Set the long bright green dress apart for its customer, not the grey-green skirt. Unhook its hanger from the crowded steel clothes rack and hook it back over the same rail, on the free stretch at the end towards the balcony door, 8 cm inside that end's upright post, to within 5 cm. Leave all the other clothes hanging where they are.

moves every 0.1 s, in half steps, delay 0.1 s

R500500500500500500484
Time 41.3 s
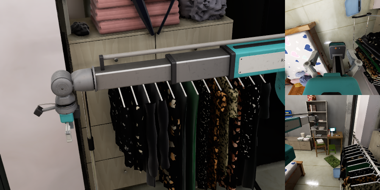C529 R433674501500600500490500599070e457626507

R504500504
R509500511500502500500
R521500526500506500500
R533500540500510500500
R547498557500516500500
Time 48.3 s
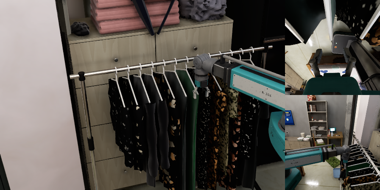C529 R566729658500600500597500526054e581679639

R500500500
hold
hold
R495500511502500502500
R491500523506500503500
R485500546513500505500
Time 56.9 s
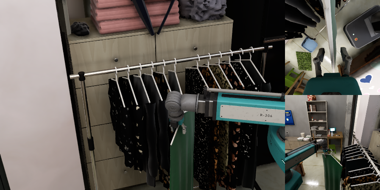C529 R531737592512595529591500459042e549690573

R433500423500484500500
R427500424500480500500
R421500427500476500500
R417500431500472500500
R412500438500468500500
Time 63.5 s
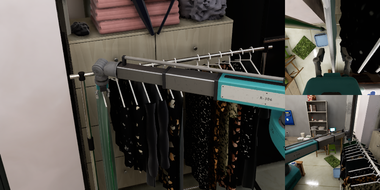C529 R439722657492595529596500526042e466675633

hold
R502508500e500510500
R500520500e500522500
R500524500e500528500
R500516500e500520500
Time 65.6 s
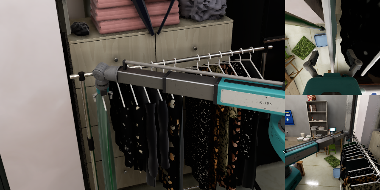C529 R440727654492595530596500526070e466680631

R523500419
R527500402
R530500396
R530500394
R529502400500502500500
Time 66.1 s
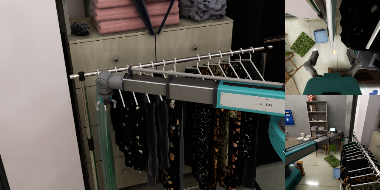C529 R446726629492595530596500526070e473680610

R526502412
R518500433
R511498454
R505500477
R503500492
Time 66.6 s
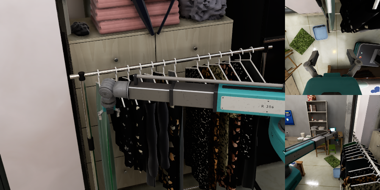C529 R452727610492595530597500526070e480680590

hold
hold
hold
hold
hold
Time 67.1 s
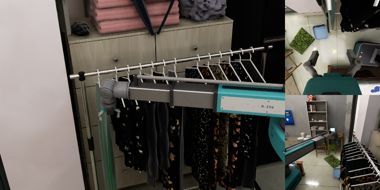C529 R452727610492595530597500526070e480680590

hold
hold
hold
hold
hold
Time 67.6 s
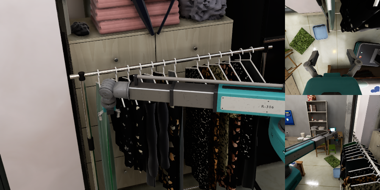C529 R452727610492595530597500526070e480680590

done
